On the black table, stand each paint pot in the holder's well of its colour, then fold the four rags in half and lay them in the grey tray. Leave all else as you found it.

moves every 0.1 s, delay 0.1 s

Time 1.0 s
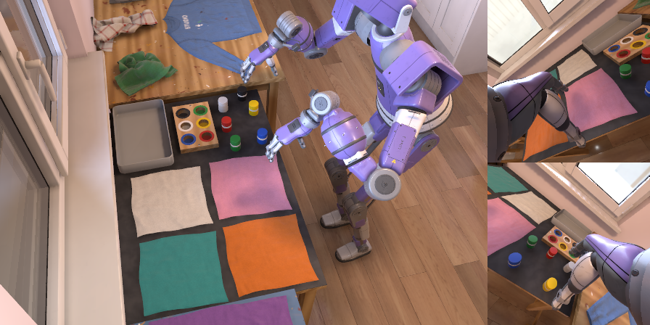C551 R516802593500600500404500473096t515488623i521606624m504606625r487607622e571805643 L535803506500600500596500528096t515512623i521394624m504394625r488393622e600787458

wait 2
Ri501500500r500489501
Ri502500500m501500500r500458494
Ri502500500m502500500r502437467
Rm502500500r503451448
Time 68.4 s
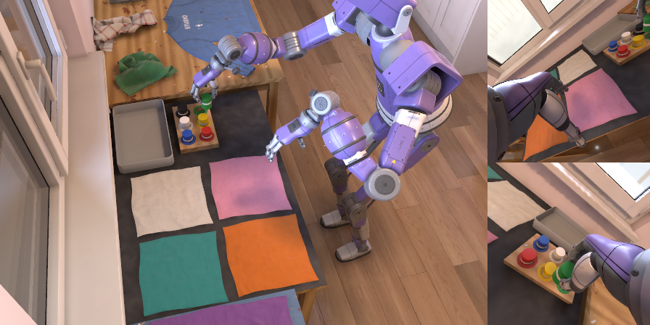C551 R464820586500600500404500473033t515523624i524570625m506570625r490542559e548796629 L535803506500600500596500527096t515512623i521394624m504394625r488393622e600787458

R483517521t500506499m500496499r500501498
R489526514m500497500r500501499
R496528506t500505499
R499522502t500504499i500498499r500499501
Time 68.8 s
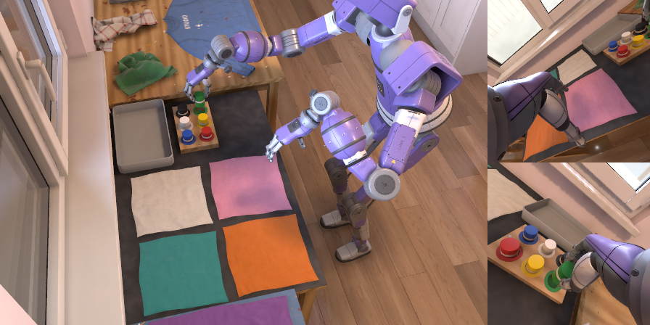C551 R458829594500600500404500473033t515523624i524570626m506571626r490543558e548795631 L535803506500600500596500527096t515512623i521394624m504394625r488393622e600787458

R500515500t500503499m500498499r500499502
R500509499r500499503
Rt501505499i499498500m500497499
Rt501507499i499497500r499500500
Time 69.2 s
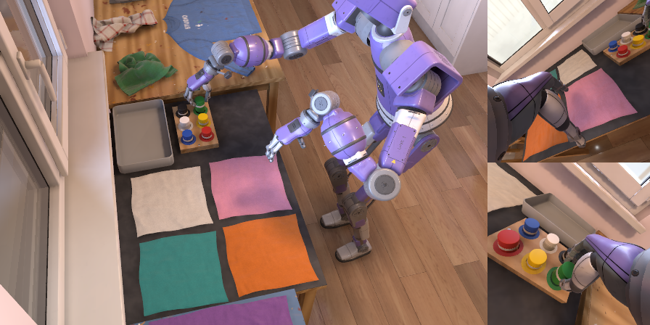C551 R458833594500600500404500473033t515522624i524570625m506570625r490541560e549796630 L535803506500600500596500527096t515512623i521394624m504394625r488393622e600787458

Rt501508499m500496499r500501498
hold
R500500501t500507499i500496499r500501498
R500501501
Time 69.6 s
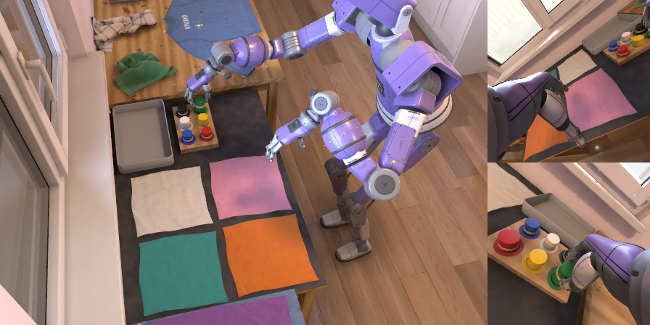C551 R458833594500600500404500473032t515523624i524570626m506570625r490542558e549796630 L535803506500600500596500527096t515512623i521394624m504394625r488393622e600787458

R500503501
R500504500t500506499i499497499m500497499
R500505500
R500505500r500499501
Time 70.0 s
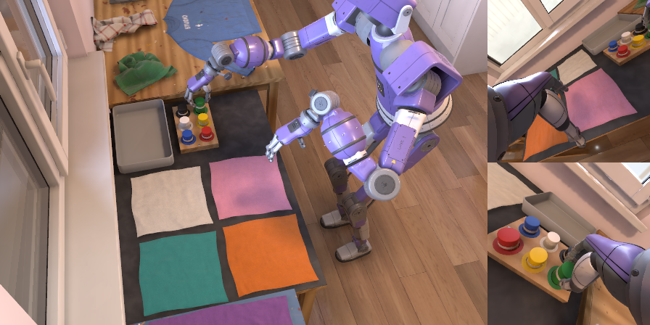C551 R458835594500600500404500473033t515523624i524570625m506570625r490543558e549796630 L535803506500600500596500527096t515512623i521394624m504394625r488393622e600787458

R500506500t500507499
R500506500
R500505500r500501499
R500505500
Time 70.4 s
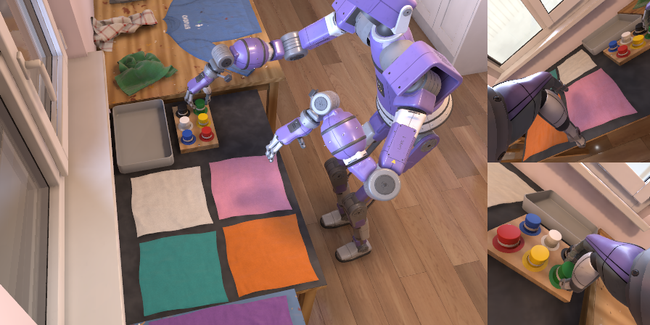C551 R458837594500600500404500473033t515523624i523570625m506570625r490542558e549797630 L535803506500600500596500527096t515512623i521394624m504394625r488393622e600787458

R500505500
R500506500
R500505500
R500504500
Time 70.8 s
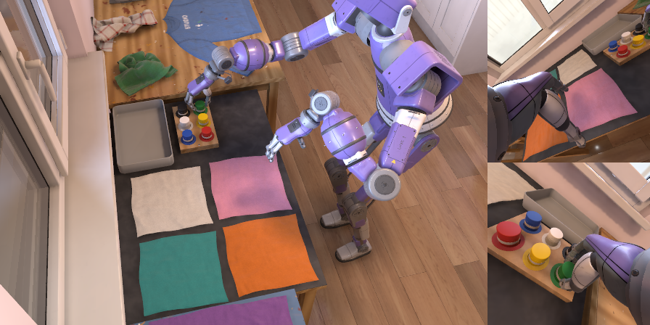C551 R458839594500600500404500473033t515523624i523570625m506570625r490543557e550797630 L535803506500600500596500527096t515512623i521394624m504394625r488393622e600787458

hold
R500500500
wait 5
Ri500497500 Lt500499500i500501500m500501500r500501500
Rt500503500i500499500m500499500 Lt500494501i500506501m500507500r500507500
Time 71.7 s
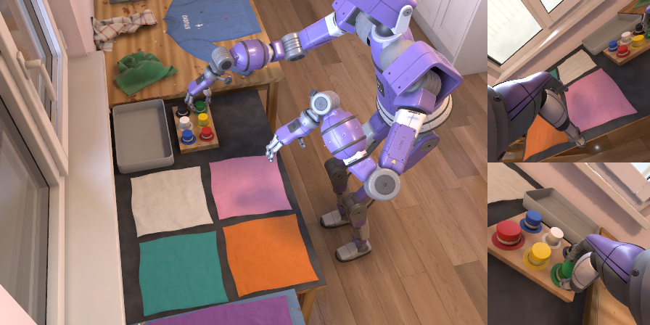C551 R458839594500600500404500473032t515523624i523570625m506570625r490543557e550797629 L535803506500600500596500527096t515512623i521395624m504394625r488393622e600787458

Rt500499500i500500499m500501500 Lt500489501i500511501m500512500r500512500
Rt500499500i500501500m500501500 Lt500485501i500514501m500512500r500512500
Rt500498500i500502500m500502500 Lt500487500i500512500m500512500r500512500
Rt500498500i500503500m500502500 Lt500488500i500511500m500512500r500512500
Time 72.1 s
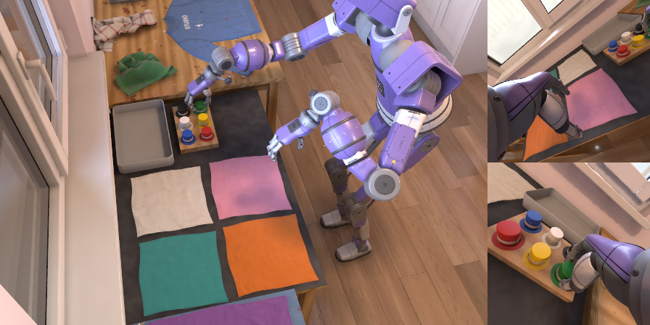C551 R458839594500600500404500473036t515521625i524572625m506572625r490543557e550797629 L535803506500600500596500527072t515496624i521410626m504408625r488408622e600787458

Rt500496500i500504500m500504500 Lt500487500i500511500m500512500r500512500
Rt500493500i500507500m500508500r500499504 Lt500494500i500510500m500511500r500511500
Rr500499505 Lt500496500i500505500m500505500r500505500
Rr500499505 Lt500497500i500503500m500504500r500504500
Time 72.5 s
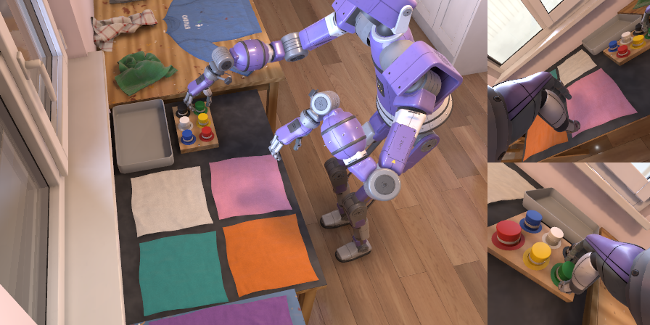C551 R458839594500600500404500473049t515515625i524578625m506579625r490542561e550797629 L535803506500600500596500527049t515486624i521422626m504422625r488422622e600787458

Ri500502500r500499504
Rr500499503 Lt500497500i500503500
Rr500499503 Lt500501500i500501500
Lt500499500
hold
